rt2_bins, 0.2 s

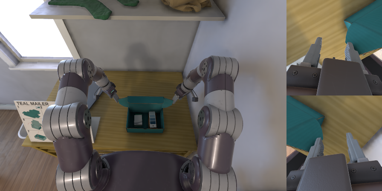R 521 -198 172, 1 24 -97, 62 -76 -18, 54. L 515 212 174, 1 -24 -97, -61 -77 18, 54. Base. Head 2 54. Camera 18 3 891, 59 2 -81, 4 -100 0

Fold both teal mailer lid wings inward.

0 114 137 128 129 131 117 104 114 118 127 127 131 139 102 128 128 128 128 128
